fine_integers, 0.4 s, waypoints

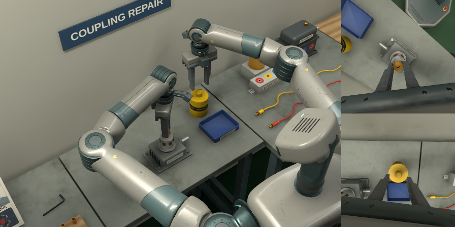R 773 -105 160, 0 0 -100, 0 -100 0, 54. L 629 119 144, 0 0 -100, -81 59 0, 29. Base. Camera -372 579 1394, 62 -30 -72, -46 -89 -3
77335,-10472,15980,31381,-30,0,5370,62887,11860,14383,-14249,27984,44,2858,0,0,0

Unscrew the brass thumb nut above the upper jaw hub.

77313,-10505,15976,31413,-17,-23,5370,62831,11782,14308,-25634,18103,-75,0,-35,8,1
